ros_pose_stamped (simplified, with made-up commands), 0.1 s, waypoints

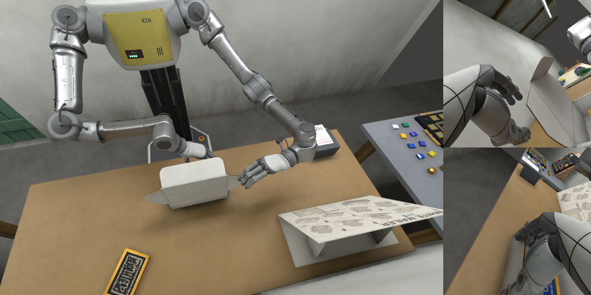R 527 149 65, 0 0 -100, 15 99 0, 87, tips 10 -1 134, 25 103 135, 6 102 135, -11 104 131. L 717 304 197, 24 -73 -64, -21 61 -77, 49, tips 13 -18 134, 25 -83 136, 7 -83 135, -11 -83 131. Base. Camera 1005 153 877, -54 11 -83, 20 98 0
right_pose: {position: {x: 0.5275, y: 0.1495, z: 0.0652}, orientation: {x: -0.074, y: -0.997, z: 0.001, w: 0.002}}
right_gripper: {position: 0.0868}
right_thumb: {thumb_x: 0.0102, thumb_y: -0.0006, thumb_z: 0.1339}
right_index: {index_x: 0.0245, index_y: 0.1029, index_z: 0.1354}
right_middle: {middle_x: 0.0064, middle_y: 0.1019, middle_z: 0.1353}
right_ring: {ring_x: -0.0113, ring_y: 0.1038, ring_z: 0.1312}
left_pose: {position: {x: 0.7175, y: 0.3043, z: 0.1970}, orientation: {x: -0.147, y: 0.894, z: -0.419, w: 0.067}}
left_gripper: {position: 0.0490}
left_thumb: {thumb_x: 0.0131, thumb_y: -0.0176, thumb_z: 0.1342}
left_index: {index_x: 0.0253, index_y: -0.0828, index_z: 0.1357}
left_middle: {middle_x: 0.0067, middle_y: -0.0827, middle_z: 0.1352}
left_ring: {ring_x: -0.0115, ring_y: -0.0831, ring_z: 0.1310}
base: {forward: 0.0000, left: 0.0000, turn_left: 0.000}

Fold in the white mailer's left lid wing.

right_pose: {position: {x: 0.5274, y: 0.1492, z: 0.0650}, orientation: {x: -0.072, y: -0.997, z: 0.001, w: -0.003}}
right_gripper: {position: 0.0859}
right_thumb: {thumb_x: 0.0099, thumb_y: -0.0016, thumb_z: 0.1331}
right_index: {index_x: 0.0244, index_y: 0.1032, index_z: 0.1354}
right_middle: {middle_x: 0.0064, middle_y: 0.1029, middle_z: 0.1353}
right_ring: {ring_x: -0.0113, ring_y: 0.1041, ring_z: 0.1312}
left_pose: {position: {x: 0.7154, y: 0.3002, z: 0.1740}, orientation: {x: -0.143, y: 0.894, z: -0.420, w: 0.067}}
left_gripper: {position: 0.0491}
left_thumb: {thumb_x: 0.0132, thumb_y: -0.0189, thumb_z: 0.1342}
left_index: {index_x: 0.0253, index_y: -0.0830, index_z: 0.1357}
left_middle: {middle_x: 0.0067, middle_y: -0.0829, middle_z: 0.1353}
left_ring: {ring_x: -0.0115, ring_y: -0.0831, ring_z: 0.1309}
